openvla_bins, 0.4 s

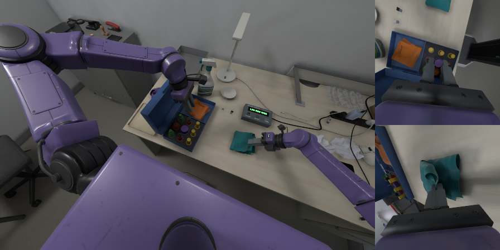R 345 95 679, -58 16 80, 72 55 41, 3. L 13 -80 558, 32 55 77, -36 82 -44, 19. Base. Head 25 62. Camera 697, 0 -47 -88

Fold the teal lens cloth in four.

138 137 136 135 114 136 2 128 128 128 128 128 128 53 128 128 128 128 128
